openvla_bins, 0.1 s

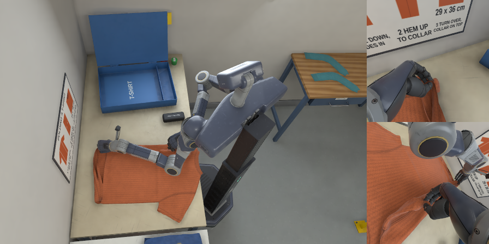R -46 156 1742, -11 37 92, -86 43 -28, 0, tips 17 46 121, 22 62 125, 4 60 125, -12 57 122, -27 59 109. L -474 130 1759, -14 5 99, 99 -1 14, 0, tips 16 -44 122, 22 -59 125, 4 -60 125, -12 -55 122, -28 -57 109. Base. Camera 2462, 10 -53 -84

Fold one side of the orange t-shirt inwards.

128 119 128 125 128 128 0 128 128 128 128 128 128 128 128 128 128 128 128 128 128 128 128 124 128 130 128 128 0 128 128 128 128 128 128 128 128 128 128 128 128 128 128 128 128 128 128
